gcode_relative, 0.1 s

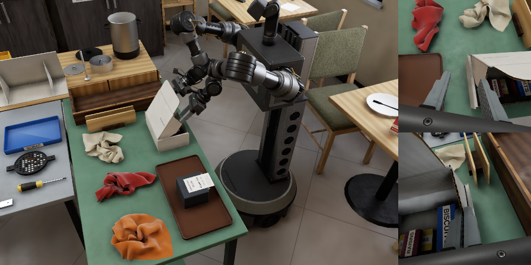R 535 -132 144, 83 4 -56, 5 -100 0, 2. L 523 141 225, 66 -11 -75, -23 -97 -6, 43. Base. Camera 833 1302 1202, -24 -71 -67, -95 32 0

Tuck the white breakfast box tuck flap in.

T1 G91 G1 X0.0 Y0.0 Z0.0 A0.0 B0.0 C0.0 S0.4
T2 G91 G1 X3.4 Y2.5 Z10.8 A1.3 B0.2 C-3.8 S50.7
